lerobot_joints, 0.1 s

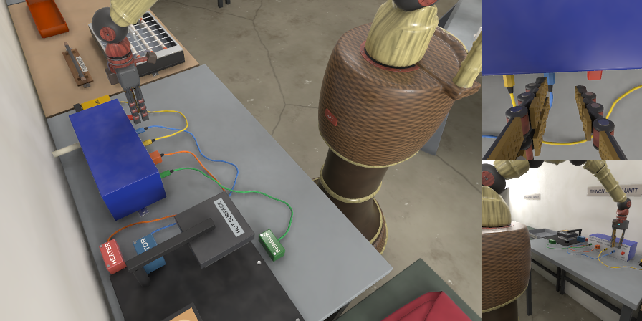R joints 18 54 15 59 0 51 -25, 754 -238 108, 0 0 -100, 11 -99 0, 33. Torso joints 373. Base. Camera 787 593 802, -26 -58 -77, -91 42 -1
{"j1.pos": 18.4, "j2.pos": 54.1, "j3.pos": 15.2, "j4.pos": 59.4, "j5.pos": 0.5, "j6.pos": 50.9, "j7.pos": -24.9, "grip.pos": 25, "t1.pos": 373.3, "forward.pos": 0.0, "left.pos": 0.0, "turn_left.pos": 0.0}

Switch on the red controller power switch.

{"j1.pos": 20.9, "j2.pos": 57.8, "j3.pos": 13.8, "j4.pos": 55.4, "j5.pos": 0.2, "j6.pos": 52.4, "j7.pos": -27.3, "grip.pos": 25, "t1.pos": 373.3, "forward.pos": 0.1, "left.pos": 0.0, "turn_left.pos": 0.0}
